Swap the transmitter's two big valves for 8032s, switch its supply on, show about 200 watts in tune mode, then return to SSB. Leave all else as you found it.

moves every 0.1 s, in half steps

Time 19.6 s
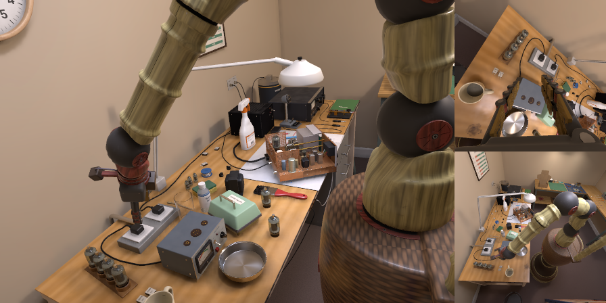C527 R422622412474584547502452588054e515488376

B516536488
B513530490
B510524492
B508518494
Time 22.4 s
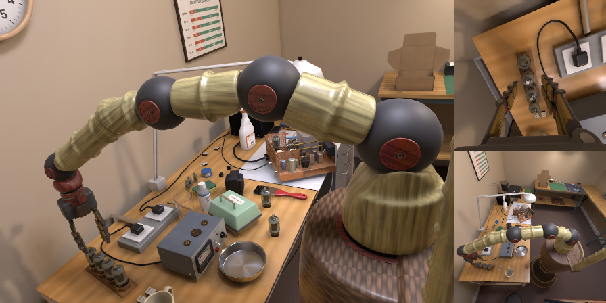C527 R370663432500600500573500569054e461548398

R504496501500500500500
hold
hold
R501516494
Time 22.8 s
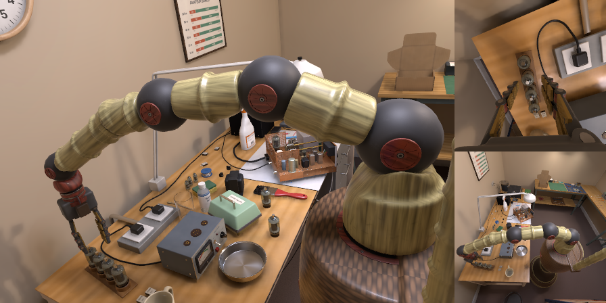C527 R371663432500600500573500569054e461549399

R500534488
R502552488
R499552496500500502472
R504546499
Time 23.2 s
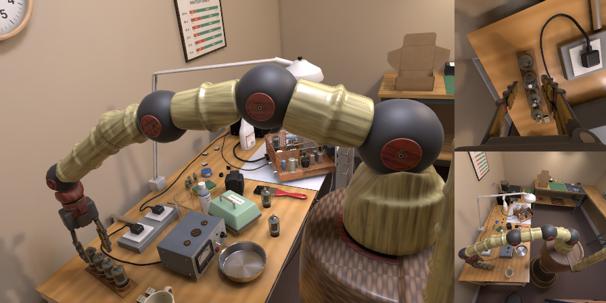C527 R370672430500600500573500569054e460556398

R504536501
R504516501
Re500550502
hold
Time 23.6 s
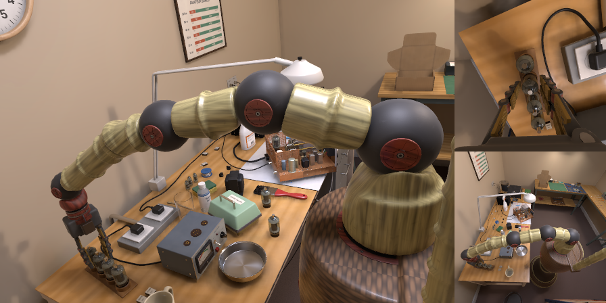C527 R370678431500600500573500569042e460560398

hold
hold
hold
hold
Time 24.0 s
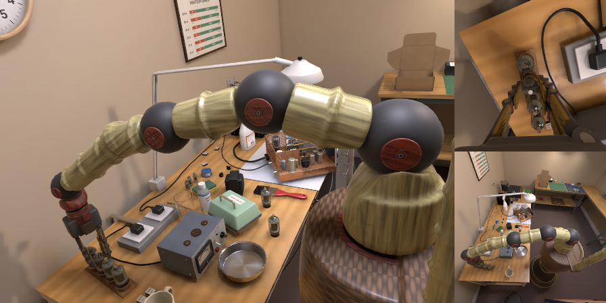C527 R370678431500600500573500569036e460561398

R504472499498500500500
R504446499496500503500e505492503
R501420496491502510500
R504416487482506515500
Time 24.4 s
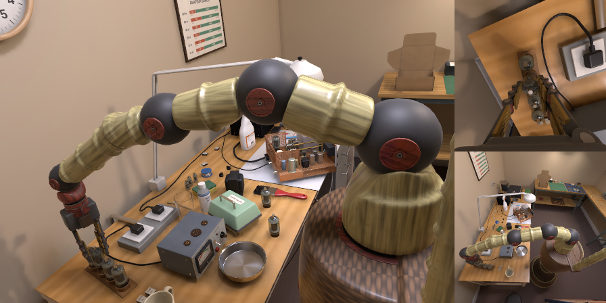C527 R370670430497600498573503568036e462554398

R508418472467520524500
R513426457454536528500
R530436440448548527500
R545440428447554523500
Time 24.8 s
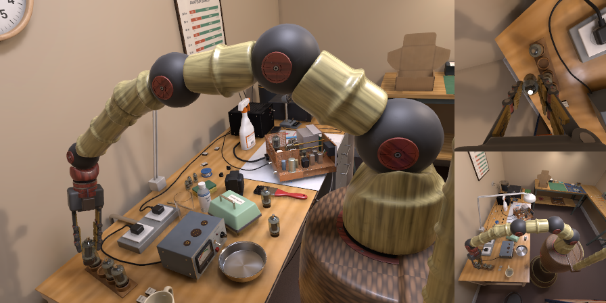C527 R372655422477594475582532547036e471536402

R561448415452556516500
R570452411457554509500
R579456406464548502500
R583456403471542499500
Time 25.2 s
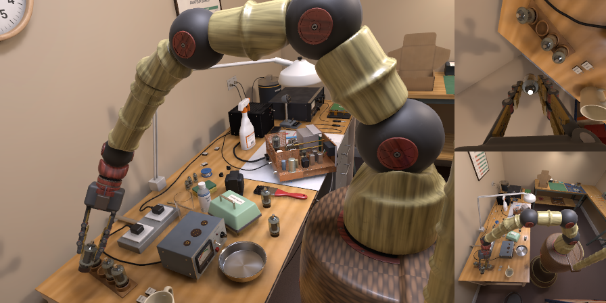C527 R385646406457582462588547502036e486518397

R589458400479536493500
R591458402484532490500
R594458405488526490500
R596460407492522489500
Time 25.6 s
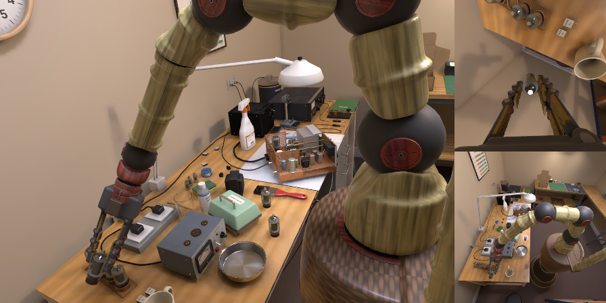C527 R402638387452580464587542476036e501503385

R598462406492516487500
R598462406491512485500
R598462408489508484500
R598464408489506484500
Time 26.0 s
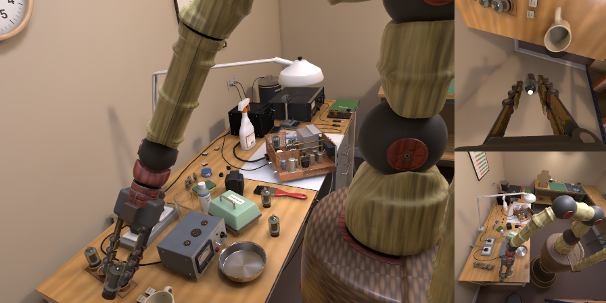C527 R421631368455582465588533465036e516491374

R598462408485502482500
R600462408483500483500
R597462411481500481500
R593462415481500481500
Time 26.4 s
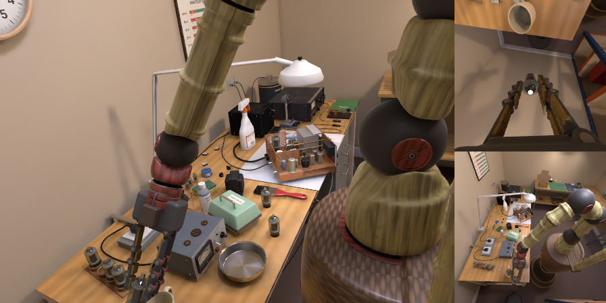C527 R441624351463583458590520460036e528482367

R579466428481498481500
R565472442483496485500
R542480462488496488500
R527488477491498493500
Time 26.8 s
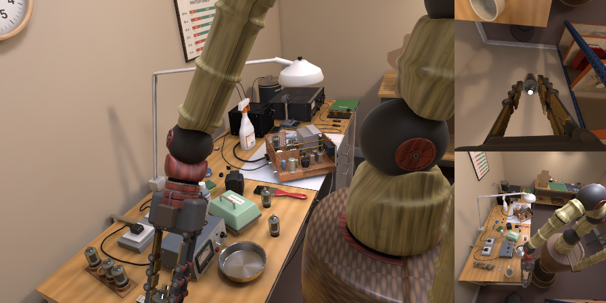C527 R454619339472582450591506460036e534477365

R512492490
hold
hold
hold
hold
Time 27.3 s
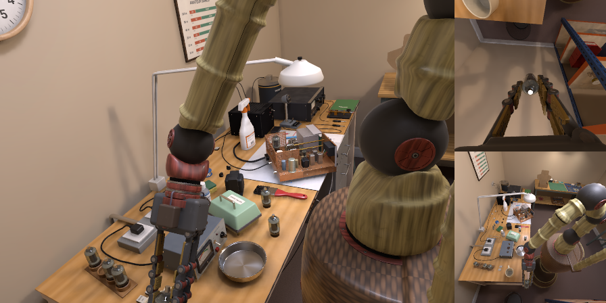C527 R455618337474581448592504460036e535477365

B499496500
B497491500
B496484500
B494478500
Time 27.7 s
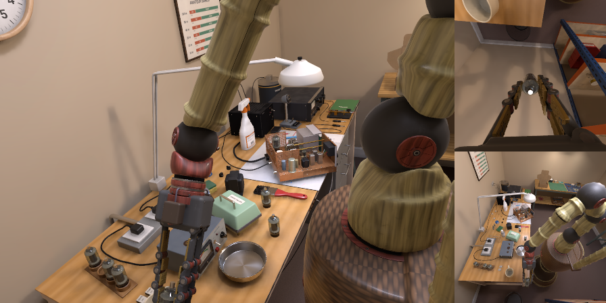C527 R457618340474581448592504460036e537477367

B492472500
B490467500
B489461500
B488456500
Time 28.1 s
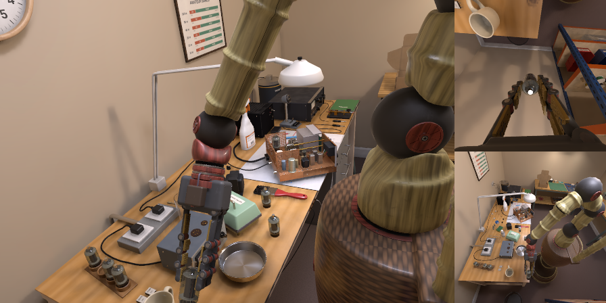C527 R467618351474581448592504460036e545477377

B486451500
B485447500
B484444500
B483441500
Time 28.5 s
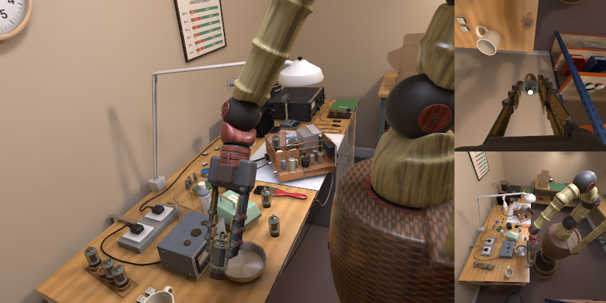C527 R481618369474581448592504460036e559477394

B482438500
B482436500
B482435500
B481434500
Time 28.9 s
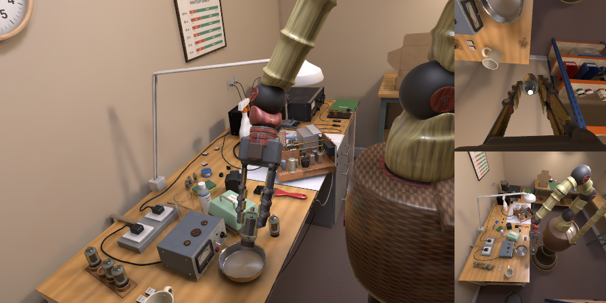C527 R498618389474581448592504460036e576477414

B481434500
B481434500
B482436500
B482437500
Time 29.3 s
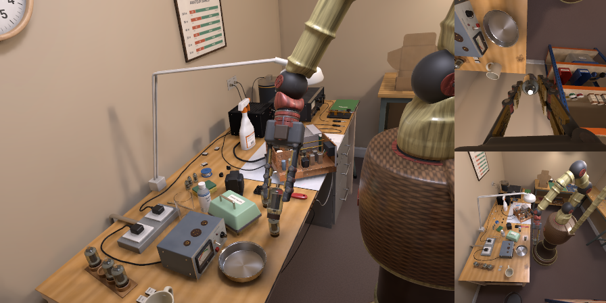C527 R516618410473581448592504460036e593477435

B483440500
B484442500
B485446500
B486450500
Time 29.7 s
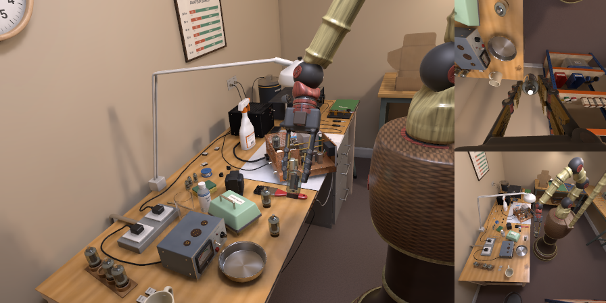C527 R530618428474581448592504460036e608477453

B487454500
B488459500
B489464500
B491470500
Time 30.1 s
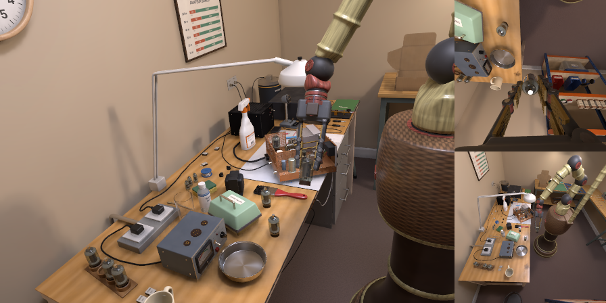C527 R541618441473581448592504460036e620477467

B493475500
B495482500
B497488500
B499494500
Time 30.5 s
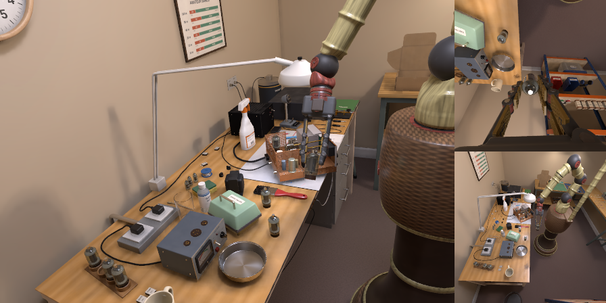C527 R546618447473581448592504460036e625477473

hold
hold
hold
hold
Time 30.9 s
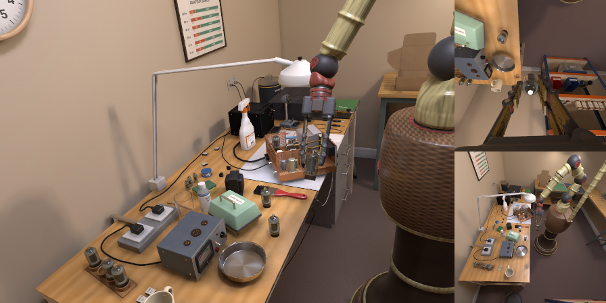C527 R545618446474581448592504460036e625477474

hold
hold
hold
hold
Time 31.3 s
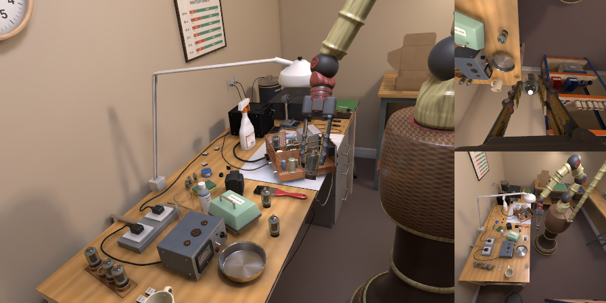C527 R546618446474581448592504460036e625477474

R516506526503508504500
R531516554507516507500
R547524587510522511500
R552526607514526510500
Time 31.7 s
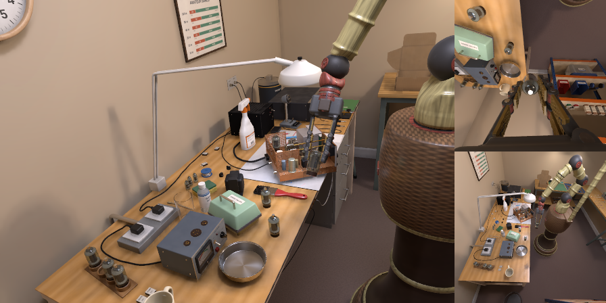C527 R551622458464581455586511451036e632478475

R551530623513528508500
R548534628513530506500
R540536631511530504500e513518516
R534536632511530502500
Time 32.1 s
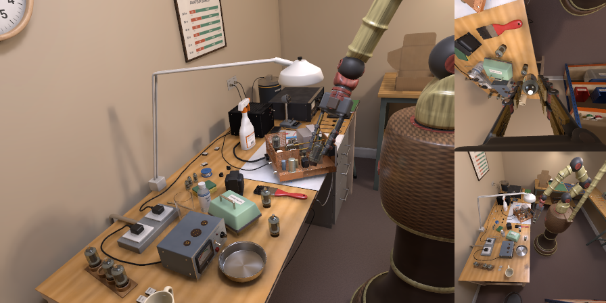C527 R560629484452582469574519436036e640482477

R529532635508526501500
R521526638508520501500
R512518642510512500500
R500512642512506500500
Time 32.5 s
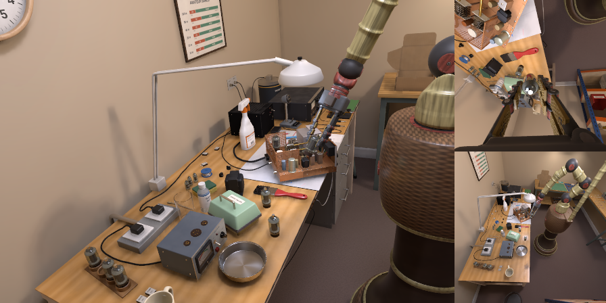C527 R563634511448583478566523429036e637487485

R487506642514494500500e466518573
R475500640518482499500e459518580
R462496638524468496500e451516583
R454492634527456493500
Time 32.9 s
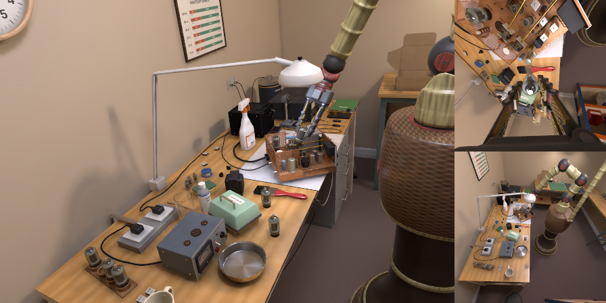C527 R557635538453586481577529443036e629490501

R448490626533442488500
R445492619538432484500
R445498605541426479500
R447502592540426475500
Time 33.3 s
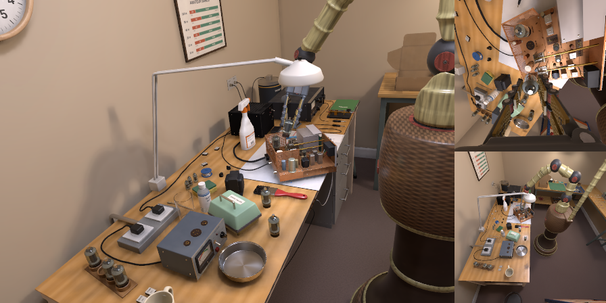C527 R546635561472595484596527492036e616494514

R453512581537430469500
R459522572533438468500
R469542556526454471500
R478560538519470479500
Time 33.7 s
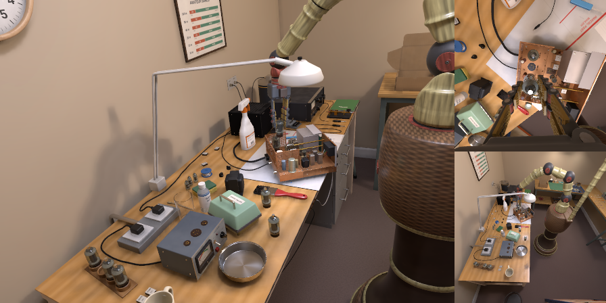C527 R539642575496600497595505532036e602502520

R491568518510486488500
R497566505505494495500
R502546498
R501526496
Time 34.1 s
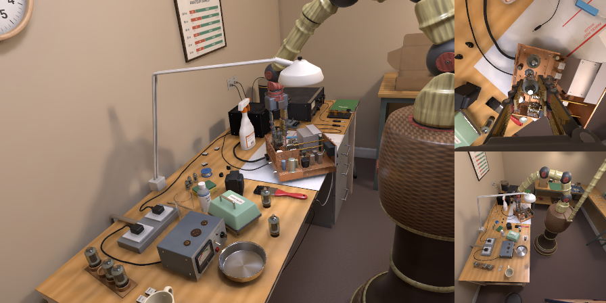C527 R538654576500600500593500536036e595511524

R499506496
hold
R500498498
hold
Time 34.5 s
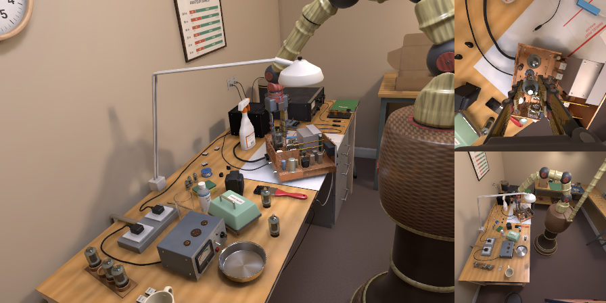C527 R538655576500600500593500536036e595512524

hold
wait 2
R501496496
hold
R499496496
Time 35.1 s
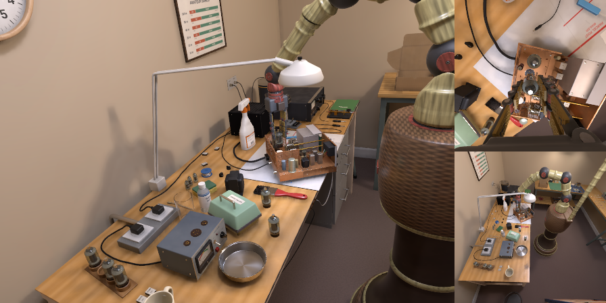C527 R538655576500600500593500536036e594512524

hold
hold
hold
R500516500
R498538500
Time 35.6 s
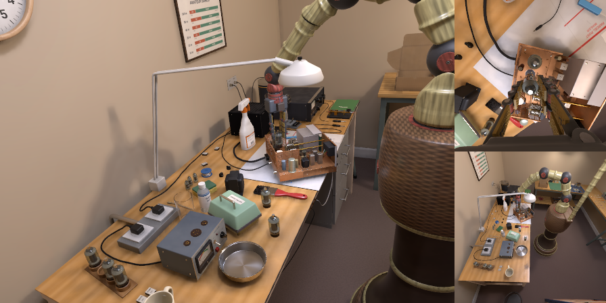C527 R538657576500600500593500536036e594513524

R500550500
R498544500
R502530500
R504520497
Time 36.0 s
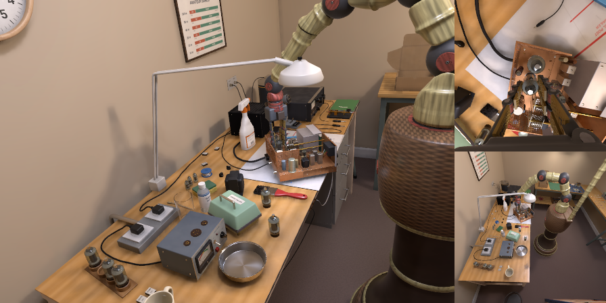C527 R537666576500600500593500536036e591519527

R502512498
R502516498
R500522498
R502526498
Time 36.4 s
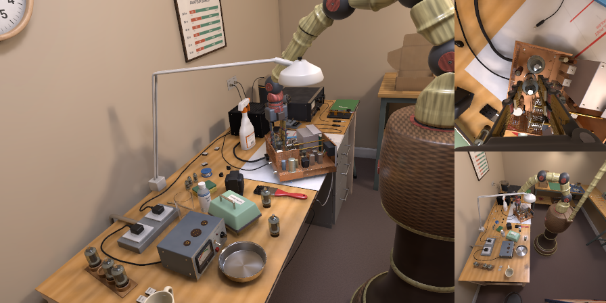C527 R537666576500600500593500536036e591521527

R500520498
R500512498
R500502498
R500494498
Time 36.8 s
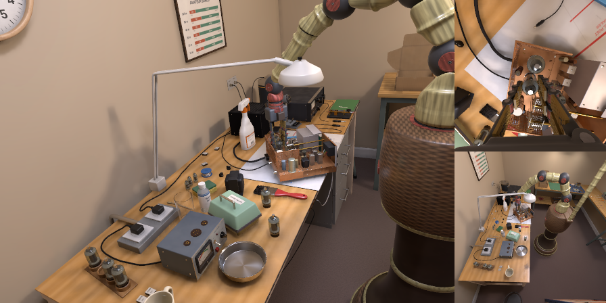C527 R537666576501600500593500536036e590521527

R502492498
hold
hold
R500492498500500502510
R500492498500500502508
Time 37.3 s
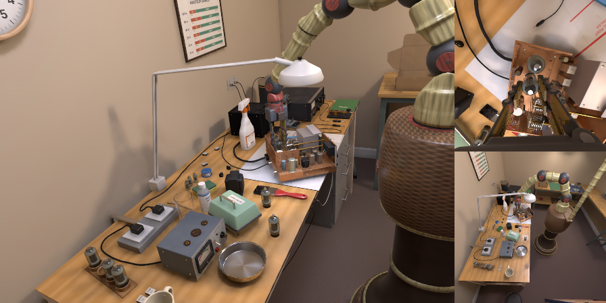C527 R537666576500600500593500536036e591520527

hold
hold
hold
hold
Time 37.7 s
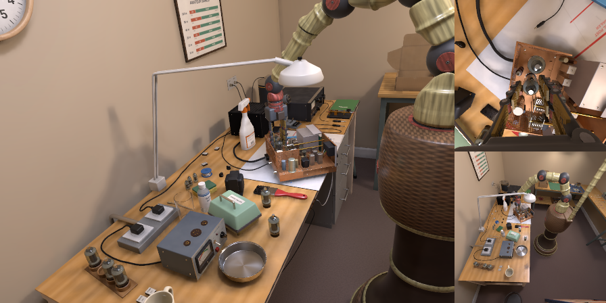C527 R537665576500600500593500536044e591519527

R504492497
R502468498
R502440498
R500424500498504502500
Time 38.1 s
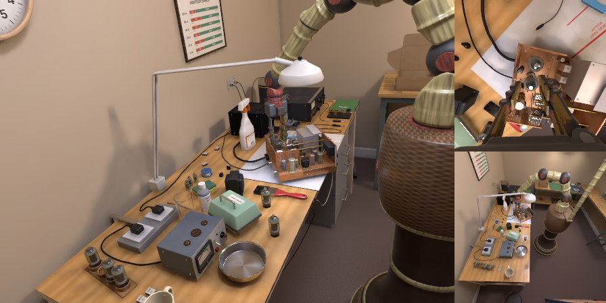C527 R537658576499600500593501536044e593516525

R502430502495510505500
R500450510489530510500
R499470520486550514500
R499486531489568510500
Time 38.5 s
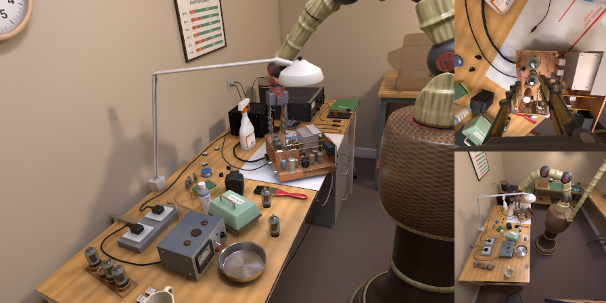C527 R537650579491599495599509512044e597510526

R498488539496574503500
R498496539503566491500
R500504536506548485500
R500508524506528485500
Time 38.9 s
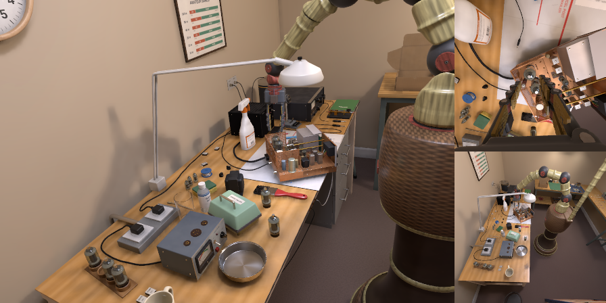C527 R536650587496600498596503472044e596512530

R500506514504514489500
R503500506503506495500
hold
hold
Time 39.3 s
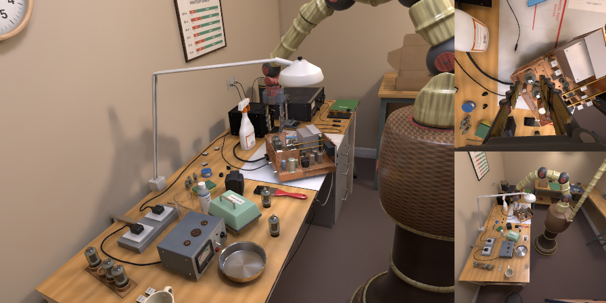C527 R536651589499600500595501468044e594514530

hold
R499496496
hold
hold
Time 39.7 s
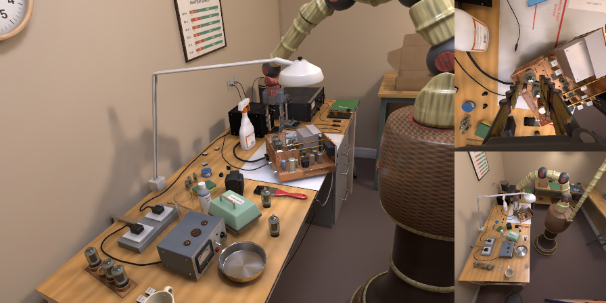C527 R536651589499600500595501468044e594514530

R499496496
hold
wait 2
R501520496
R499542496
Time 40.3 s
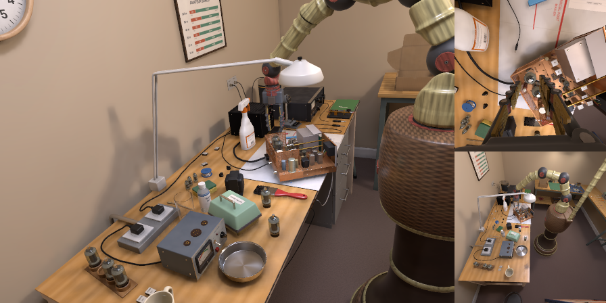C527 R536652589499600500595501468044e594514530

R499558494500500498500
R498552498500500500482
R501544496500500500500
R504532497
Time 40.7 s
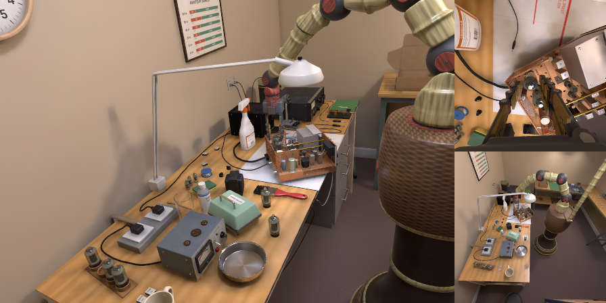C527 R536664588500600499595499468044e591522533

R502514498
hold
hold
hold
